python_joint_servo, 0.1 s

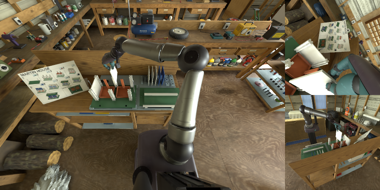R joints 6 45 63 76 -24 40 -50, 559 382 346, 32 5 -95, -1 100 5, 0, tips 15 38 125, 25 52 126, 9 54 125, -9 41 58, -19 35 59. Torso joints 794. Base. Head 0 56. Camera 14 155 807, 56 0 -83, 0 -100 0
arm.servo_j([0.106, 0.791, 1.094, 1.332, -0.427, 0.696, -0.872])
arm.gripper.move(0.000)
arm.move_thumb(0.015, 0.038, 0.125)
arm.move_index(0.025, 0.052, 0.126)
arm.move_middle(0.009, 0.054, 0.125)
arm.move_ring(-0.009, 0.041, 0.058)
arm.move_little(-0.019, 0.035, 0.059)
torso.move(0.794)
base.move(0.000, 0.000, 0.000)
head.move(0.000, 0.977)

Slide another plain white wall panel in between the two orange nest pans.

arm.servo_j([0.008, 0.778, 1.050, 1.358, -0.472, 0.627, -0.769])
arm.move_thumb(0.018, 0.067, 0.111)
arm.move_index(0.020, 0.038, 0.119)
arm.move_middle(0.006, 0.042, 0.118)
arm.move_ring(-0.010, 0.041, 0.058)
arm.move_little(-0.018, 0.035, 0.060)
